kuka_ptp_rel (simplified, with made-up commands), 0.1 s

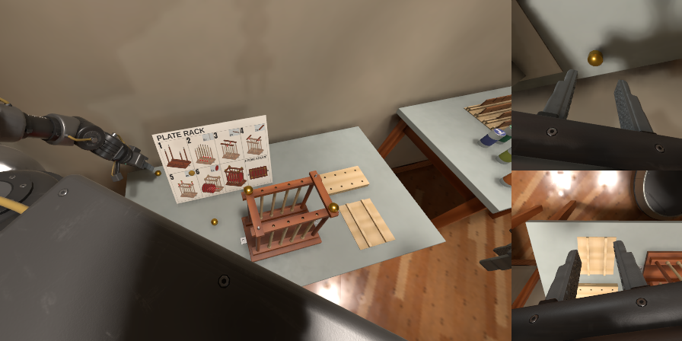R joints 120 58 -124 129 -74 7 104, 400 -378 1133, 0 0 -100, -80 60 0, 40. L joints 69 82 -122 87 -21 -5 104, 363 652 883, 29 4 -96, -15 99 0, 45. Torso joints 897. Base. Head 25 56. Camera 115 30 1581, 51 24 -83, 42 -91 0

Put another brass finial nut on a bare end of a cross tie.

R: PTP_REL {A1 -0.03, A2 -0.09, A3 0.01, A4 -0.10, A5 0.02, A6 0.03, A7 -0.01}
L: PTP_REL {A1 -1.26, A2 -1.45, A3 -0.26, A4 -1.46, A5 1.39, A6 0.38, A7 0.60}
